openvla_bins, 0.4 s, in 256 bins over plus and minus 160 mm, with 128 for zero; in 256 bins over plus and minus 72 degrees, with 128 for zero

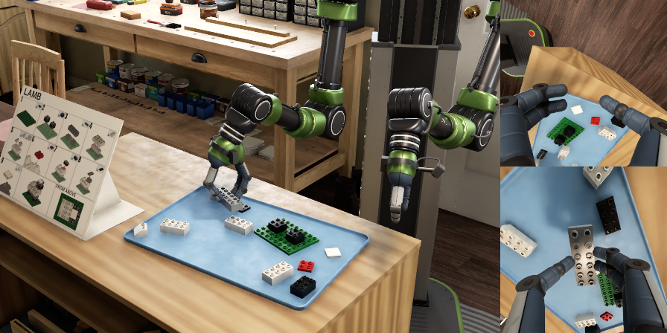R -55 68 1583, 1 90 44, 87 -23 43, 25, tips 0 -21 144, 12 21 146, -12 21 146. L 312 104 1378, 1 90 43, -30 41 -86, 42, tips 0 30 130, 12 -29 131, -12 -29 131. Base. Camera 827, -1 -90 -43

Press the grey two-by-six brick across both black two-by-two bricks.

205 151 90 129 119 121 21 128 128 128 128 128 128 128 128 128 128 128 128 128 128 128 85 128 128 128 128 128 128 128 128 128 128 128 128
